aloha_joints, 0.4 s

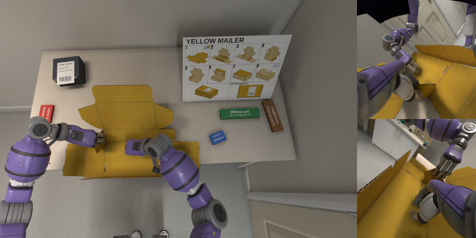R joints 72 24 -43 90 67 -76 -43, 523 -27 817, 7 0 -100, 12 99 1, 16, tips 16 32 123, 21 62 124, 4 65 125, -12 66 122. L joints 76 29 -29 75 87 -91 -83, 558 130 872, 17 -19 -97, 26 95 -14, 2, tips 15 -36 124, 21 -52 125, 4 -52 126, -13 -52 122. Torso joints 390. Base. Camera 369 -189 1721, 32 -1 -95, 0 -100 1
[1.333, 0.506, -0.514, 1.317, 1.523, -1.587, -1.451, 0.02, 0.015, -0.036, 0.124, 0.021, -0.052, 0.125, 0.004, -0.052, 0.126, -0.013, -0.052, 0.122, 1.251, 0.418, -0.756, 1.571, 1.178, -1.328, -0.756, 0.17, 0.016, 0.032, 0.123, 0.021, 0.062, 0.124, 0.004, 0.065, 0.125, -0.012, 0.066, 0.122, 0.390, 0.000, 0.000, 0.000]

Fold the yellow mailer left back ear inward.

[1.295, 0.527, -0.507, 1.402, 1.486, -1.536, -1.400, 0.00, 0.016, -0.048, 0.120, 0.020, -0.049, 0.123, 0.004, -0.048, 0.124, -0.012, -0.049, 0.121, 1.231, 0.416, -0.761, 1.545, 1.177, -1.306, -0.785, 0.21, 0.015, 0.030, 0.124, 0.021, 0.064, 0.125, 0.004, 0.065, 0.125, -0.012, 0.066, 0.122, 0.389, 0.000, 0.000, 0.000]
